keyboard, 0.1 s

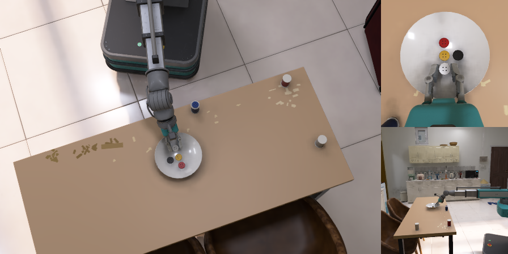R -65 1873 534, 24 74 -63, -93 0 -36, 24. Camera 2656, 0 95 31, 100 1 0

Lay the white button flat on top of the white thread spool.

> r10 x5
